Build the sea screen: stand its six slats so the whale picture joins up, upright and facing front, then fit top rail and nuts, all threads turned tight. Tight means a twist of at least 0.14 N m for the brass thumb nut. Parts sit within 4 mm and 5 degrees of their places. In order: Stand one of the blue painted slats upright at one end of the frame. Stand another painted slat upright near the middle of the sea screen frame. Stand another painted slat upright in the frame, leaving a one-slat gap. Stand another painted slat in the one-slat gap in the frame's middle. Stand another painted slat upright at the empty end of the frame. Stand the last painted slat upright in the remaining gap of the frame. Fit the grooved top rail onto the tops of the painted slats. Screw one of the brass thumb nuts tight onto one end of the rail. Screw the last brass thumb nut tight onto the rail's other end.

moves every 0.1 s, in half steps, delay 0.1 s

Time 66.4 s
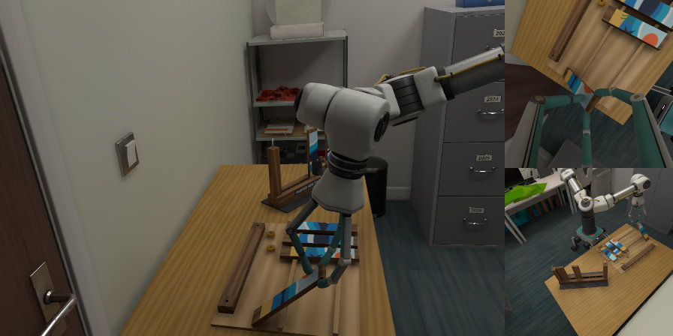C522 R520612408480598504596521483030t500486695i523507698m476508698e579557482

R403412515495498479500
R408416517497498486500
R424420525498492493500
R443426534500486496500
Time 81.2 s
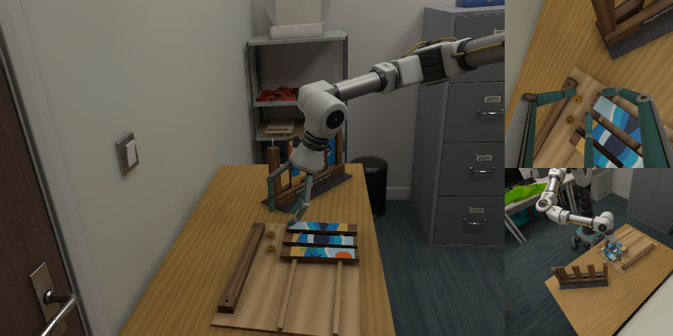C522 R513630493464593508591537480059t500465699i531518699m469518699e617547529

R501518498
R501524498
R503528499
R503528499
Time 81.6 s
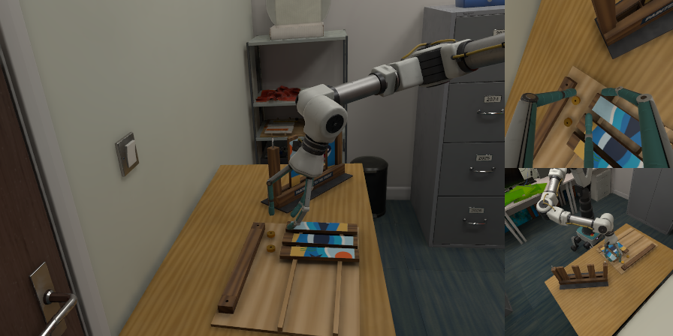C522 R513634493464593508591537480059t500465699i531518699m469518699e617548528

R501522498
R501516498
hold
hold
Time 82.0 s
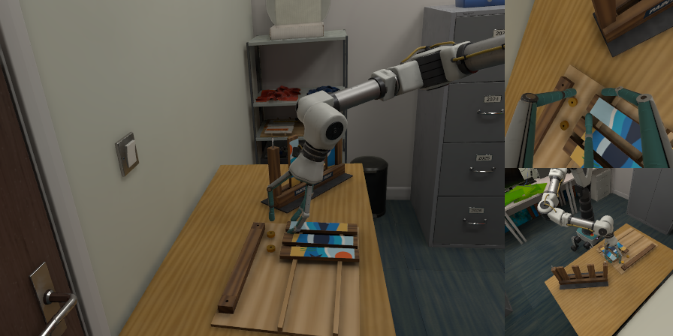C522 R513637493464593508591537480059t500465699i531518699m469518699e616550527

hold
Rt500503500i498498500m502499500
Rt500508500i493496500m507496500
Rt500512500i490494500m510494500
Rt500512500i490494500m510494500
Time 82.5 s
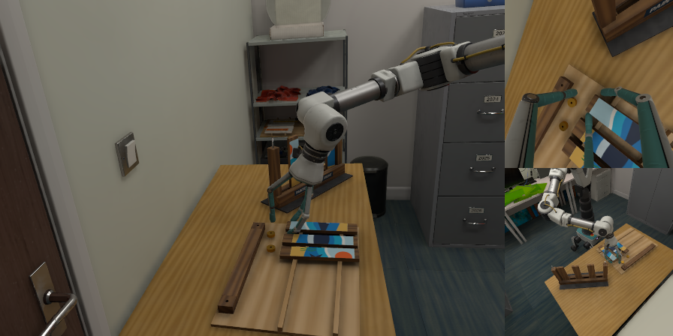C522 R513638493464593508591537480052t500468699i528516699m472516699e616550527

Rt500500499i499499500m501500500
Rt500500499i494498498m506498498
Rt500505498i487495496m512495496
Rt500511497i482491494m518491494
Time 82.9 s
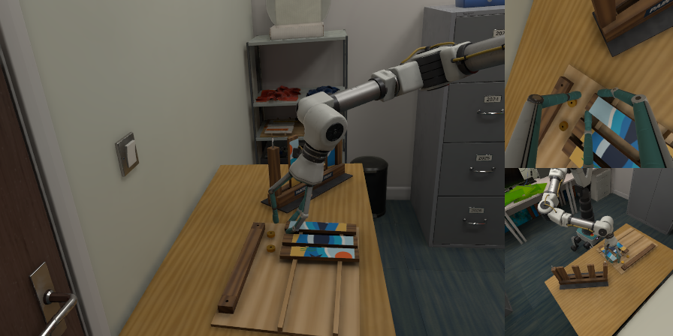C522 R513638493464593508591537480041t500475699i525513700m475513700e616550527

hold
hold
hold
hold
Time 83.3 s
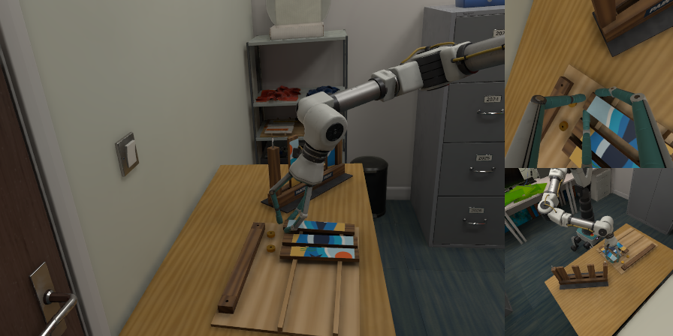C522 R513638493464593508591537480029t500486696i523507698m476507698e616550527

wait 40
R503494499
R503488497
R506476496
R508460495
R514440492
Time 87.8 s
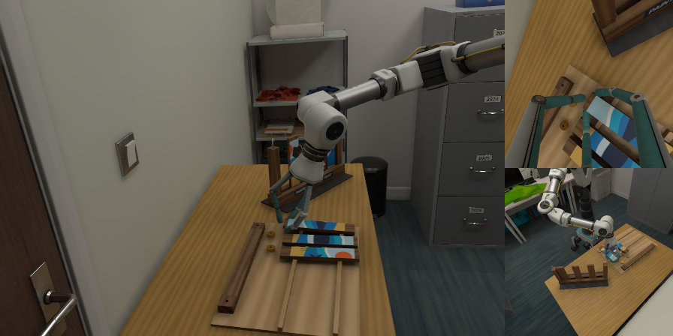C522 R513637493464593508591537480029t500486696i523507698m476507698e616549528

R521420491
R535400487499500497500
R545388487e524450526
R561384484500500496500
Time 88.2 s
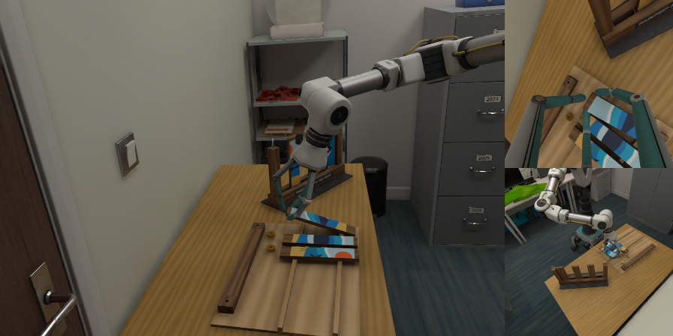C522 R515626492464593508591537480029t500486696i523507698m476507698e619545530

R575384481500500496500
R587392479500500496500
R596402478500500496500
R596412478
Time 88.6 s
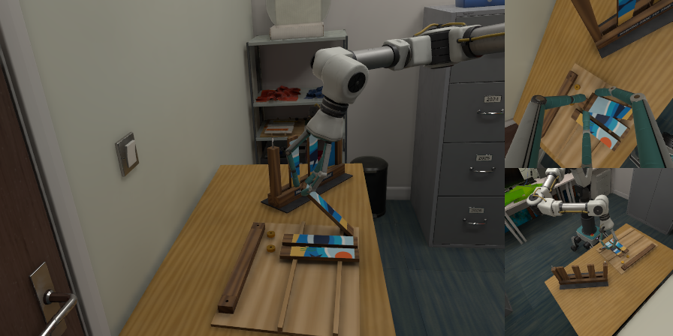C522 R526608489465593508591536480029t500486696i523507698m476507698e624537535

R592418483
R581424496502504501500
R566430512502510505500
R546442536507516511500
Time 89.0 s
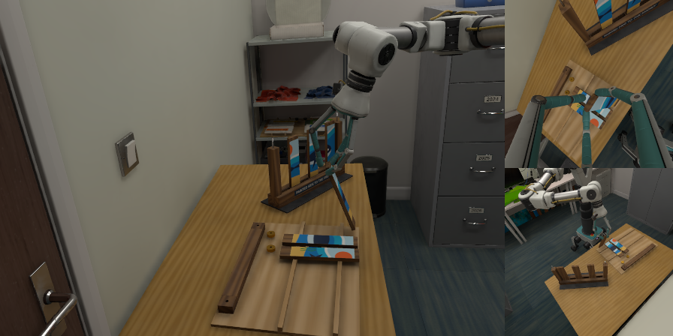C522 R540595487466594508591535479029t500486696i523507698m476507698e633530539

R528456562511522517500
R513472586513528522500
R503486601516532525500
R497494610517536528500
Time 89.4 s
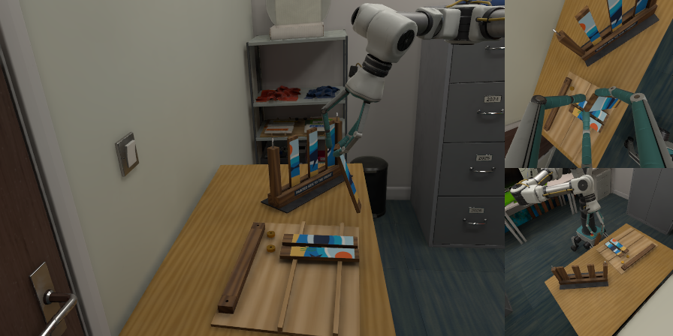C522 R546587496460590516585544472029t500486696i523507698m476507698e642525542

R492496612519536530500
R492498612519536530500
R492498612519536530500
R490498614519536530500
